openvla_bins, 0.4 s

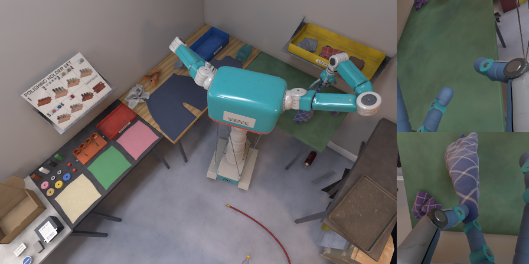R 767 -287 1357, 8 46 89, -16 -87 46, 0, tips 0 -1 123, 75 0 122, 0 6 128, -85 0 118. L 244 -399 1705, 87 45 19, -28 78 -56, 36, tips 0 25 123, 95 0 110, 0 -25 123, -97 0 108. Base. Camera 2350, -8 -45 -89

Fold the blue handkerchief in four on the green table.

128 128 128 128 128 128 0 128 128 128 128 128 128 128 128 128 128 128 128 128 128 128 128 128 128 74 128 128 128 128 128 128 128 128 128 128 128 128 128 128 128
